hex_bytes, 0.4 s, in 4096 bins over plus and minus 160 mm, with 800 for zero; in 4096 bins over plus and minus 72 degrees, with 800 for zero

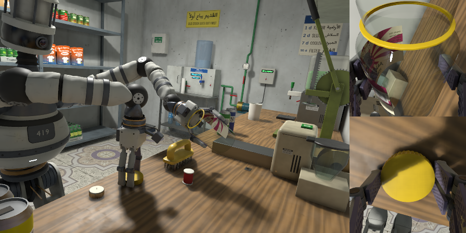R -100 321 617, 0 100 0, -22 0 -98, 67. L 128 183 659, 55 20 -81, -55 82 -17, 83. Camera 342, 2 22 98, 100 -8 0

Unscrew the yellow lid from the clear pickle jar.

7FD80280280080080085D8027FC7F9800800800647
